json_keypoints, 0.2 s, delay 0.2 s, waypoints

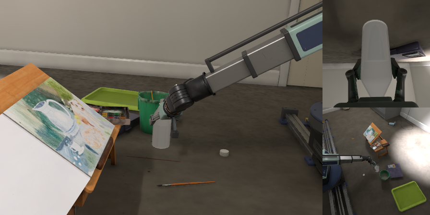R 727 -56 96, 45 -62 -64, 81 58 0, 67. Base. Camera 323 1374 614, 26 -92 -30, -95 -29 7
{"arm": {"points": [673.5, 19.1, 172.6, 692.0, -80.8, 95.5, 762.4, -30.2, 95.5]}, "base": [0.0, 0.0, 0.000]}

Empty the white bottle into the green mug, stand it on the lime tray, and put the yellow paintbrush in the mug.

{"arm": {"points": [673.5, 19.1, 178.7, 696.3, -77.7, 101.5, 758.0, -33.3, 101.5]}, "base": [-0.1, 0.4, 0.000]}
